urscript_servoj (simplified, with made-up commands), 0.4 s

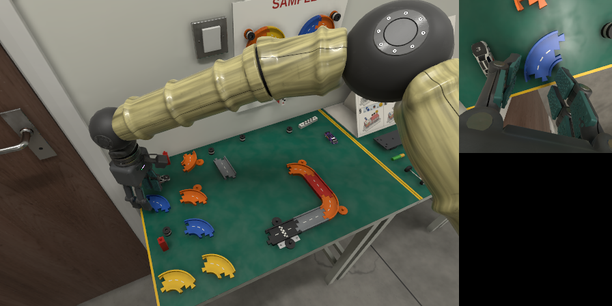R joints 120 -8 61 81 -52 -67 7, 680 304 36, 0 0 -100, -91 41 0, 51. Torso joints 449. Base. Camera 260 127 583, 69 -9 -72, -18 -98 -5
servoj([2.0956, -0.1430, 1.0644, 1.4093, -0.9016, -1.1678, 0.1161])
rq_move(138)
set_torso([0.449])
set_base([0.000, 0.000, 0.0000])

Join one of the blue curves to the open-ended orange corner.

servoj([2.0889, -0.1539, 1.0475, 1.4154, -0.9071, -1.1480, 0.1295])
set_base([0.000, 0.000, -0.0003])
